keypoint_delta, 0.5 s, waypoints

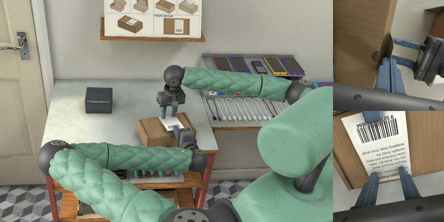R 90 973 1234, -2 100 6, -94 0 -34, 36. L 120 975 1144, -34 10 94, -3 -99 10, 0. Base. Camera 1062, 5 61 79, 100 -8 0

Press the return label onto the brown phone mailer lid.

R502507500499501501499500501 L501501500499485501500514498 B500500500
